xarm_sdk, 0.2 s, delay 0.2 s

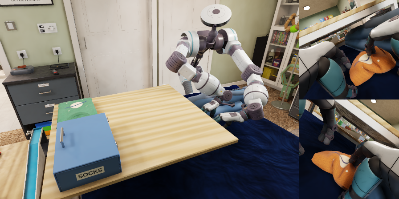R 691 -309 644, 9 -42 -90, 21 -88 43, 100, tips 21 -2 153, 29 118 155, 6 118 154. L 822 -286 669, -23 -40 -89, 10 90 -43, 56, tips 21 -20 153, 30 -96 154, 6 -96 155. Base. Camera 1679 -936 1407, -86 20 -46, 24 97 -2
right.set_servo_cartesian([690.9, -309.3, 643.7, 154.5, 0.6, 13.2])
right.set_gripper_position(713)
right.move_thumb(21.1, -2.1, 153.2)
right.move_index(29.5, 118.3, 154.8)
right.move_middle(6.0, 118.0, 154.3)
left.set_servo_cartesian([822.2, -285.7, 668.7, -154.3, -9.5, 169.4])
left.set_gripper_position(398)
left.move_thumb(21.2, -20.2, 153.3)
left.move_index(29.7, -96.2, 154.5)
left.move_middle(5.6, -96.5, 154.7)
base.move(0.0, 0.0, 0.0)

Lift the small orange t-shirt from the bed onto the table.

right.set_servo_cartesian([693.0, -317.4, 638.4, 153.3, 0.7, 13.2])
right.set_gripper_position(711)
right.move_thumb(21.3, -1.3, 153.2)
right.move_index(29.4, 118.6, 154.7)
right.move_middle(6.1, 118.3, 154.3)
left.set_servo_cartesian([822.3, -285.6, 668.7, -154.3, -9.5, 169.4])
left.set_gripper_position(400)
left.move_thumb(21.4, -20.0, 153.3)
left.move_index(29.7, -96.3, 154.5)
left.move_middle(5.7, -96.6, 154.7)
base.move(0.0, -0.1, 0.0)
